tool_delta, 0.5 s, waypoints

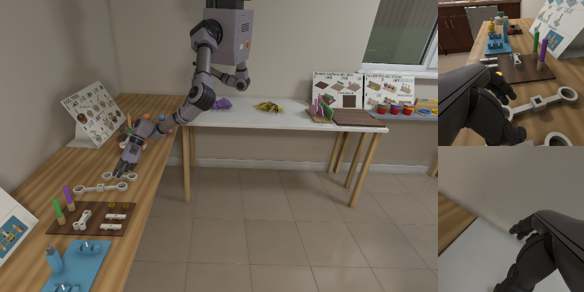R -110 526 1998, -9 99 8, 1 -8 100, 96, tips 15 -12 123, 26 105 124, 5 106 125, -16 106 122, -40 102 103. L -421 659 945, -52 85 -8, -16 -1 99, 46, tips 15 -16 124, 23 -77 126, 5 -77 125, -11 -40 66, -27 -38 59. Base. Camera 733, 2 48 88, 100 -4 0

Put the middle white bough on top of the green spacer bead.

R500500500 L524468536502500499501t500500500i500500500m500501500r500500500l500500499 B500500500
